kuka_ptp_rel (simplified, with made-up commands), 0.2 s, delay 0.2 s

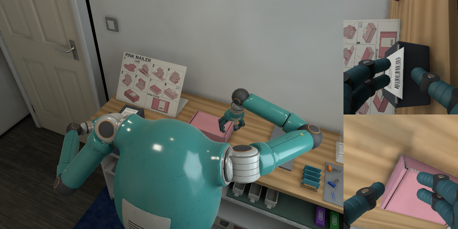R joints 73 54 -57 120 77 -89 -37, 409 -110 962, 17 13 -98, -43 90 4, 40, tips 0 -29 145, 12 28 147, -12 28 147. L joints -30 26 43 115 110 -64 -60, 265 445 908, 83 -47 -30, -34 0 -94, 25, tips 0 22 145, 12 -21 146, -12 -21 146. Torso joints 487. Base. Camera -584 -287 1890, 68 33 -65, 43 -90 -1

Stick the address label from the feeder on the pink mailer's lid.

R: PTP_REL {A1 0.01, A2 0.00, A3 0.00, A4 0.06, A5 0.00, A6 -0.02, A7 0.06}
R: GRIP(39.5)
L: PTP_REL {A1 1.23, A2 0.68, A3 -0.63, A4 -0.73, A5 -0.66, A6 0.46, A7 0.57}
L: GRIP(20.1)
L: SET_thumb({thumb_x 0.0, thumb_y -3.0, thumb_z -1.2})
L: SET_index({index_x 0.0, index_y 1.4, index_z -0.6})
L: SET_middle({middle_x 0.0, middle_y 1.4, middle_z -0.6})
